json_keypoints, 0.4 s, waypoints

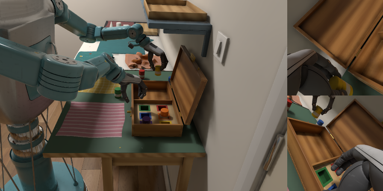R 476 92 93, 12 10 -99, 77 61 16, 45, tips 15 17 124, 21 77 125, 4 77 125. L 549 390 111, 18 -3 -98, -97 16 -18, 26, tips 15 -26 124, 21 -65 126, 3 -68 125. Base. Camera 618 -725 583, -11 86 -50, 99 15 5
{"right": {"points": [461.9, 80.5, 211.4, 451.2, 72.2, 87.8, 501.8, 112.5, 98.1], "thumb": [15.3, 16.7, 124.2], "index": [21.5, 77.1, 125.4], "middle": [4.0, 77.2, 125.2]}, "left": {"points": [528.0, 393.6, 228.6, 527.1, 394.1, 106.5, 571.4, 386.6, 114.7], "thumb": [15.2, -25.9, 124.2], "index": [21.2, -65.1, 125.6], "middle": [3.5, -68.0, 125.4]}, "base": [0.0, 0.0, 0.000]}

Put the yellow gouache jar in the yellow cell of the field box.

{"right": {"points": [401.4, 156.9, 209.3, 392.6, 147.3, 85.5, 435.6, 196.2, 96.3], "thumb": [15.6, 16.3, 124.2], "index": [21.4, 77.2, 125.4], "middle": [4.0, 77.7, 125.2]}, "left": {"points": [544.2, 295.1, 229.4, 550.0, 293.7, 108.6, 579.6, 287.5, 114.0], "thumb": [16.2, -42.9, 120.1], "index": [20.3, -53.0, 122.3], "middle": [4.0, -62.0, 123.2]}, "base": [-0.1, 0.0, 0.000]}
